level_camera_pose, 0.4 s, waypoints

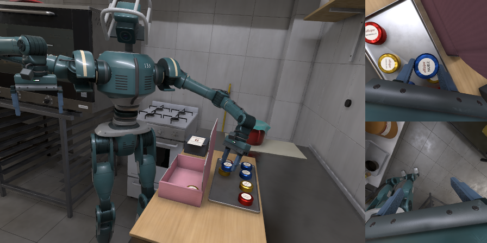R -465 232 697, 0 100 0, -85 0 -52, 110. L 245 448 826, -27 94 -21, -57 1 82, 52. Base. Camera 529, 3 31 95, 100 -10 0
R384558424500600500415500448110 L561612456473594479443501582052 B500500500

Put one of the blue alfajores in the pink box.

L557604480480594471418500557051
